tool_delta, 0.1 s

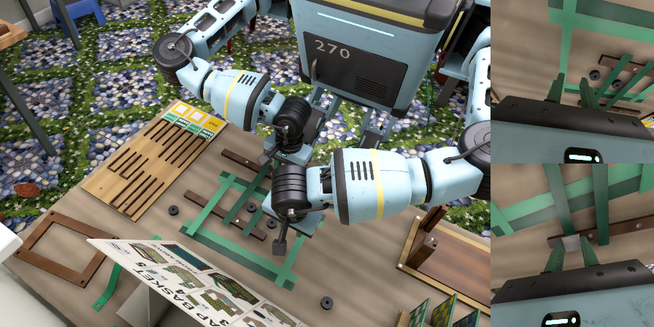R 104 734 558, 0 100 0, -84 0 54, 31. L 104 695 381, 12 97 19, -84 0 54, 30. Base. Camera 758, 0 78 63, 100 0 0

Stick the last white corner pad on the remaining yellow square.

R500501501500500500497 L506563506500500500500 B500500500
